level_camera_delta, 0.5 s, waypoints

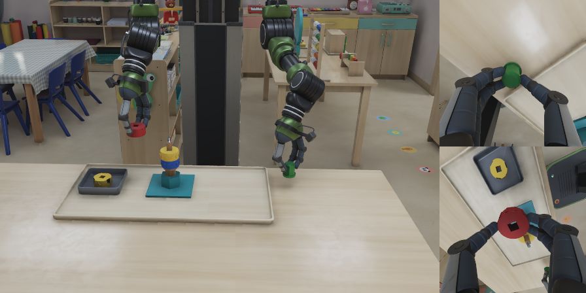R -231 471 1155, 0 100 0, 36 0 93, 46, tips 0 -32 145, 12 31 147, -12 31 146. L 203 597 1166, 6 100 4, -76 7 -64, 20, tips 0 19 145, 12 -20 146, -12 -17 146. Base. Camera 671, 0 42 91, 100 -1 0

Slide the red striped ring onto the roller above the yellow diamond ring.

R588498498500498499486t500515497i500489497m500489497 L500500500500500500485t500479491i500524489m500514494 B500500500
